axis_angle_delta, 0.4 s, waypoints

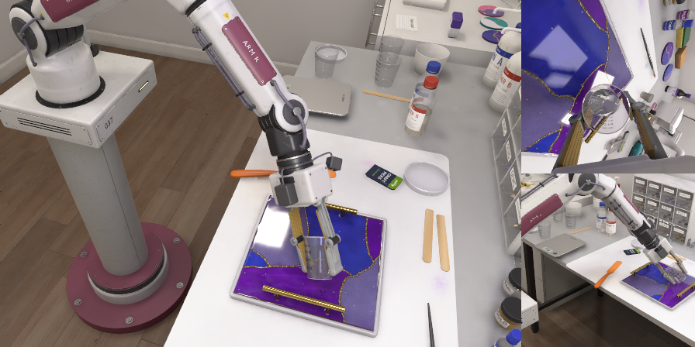R 723 -275 66, 43 -49 -76, 75 -26 60, 56. Camera 737 -727 721, -20 69 -70, 96 30 2

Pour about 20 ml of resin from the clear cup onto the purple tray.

position: 0.0 0.0 0.0; gripper: 5.2
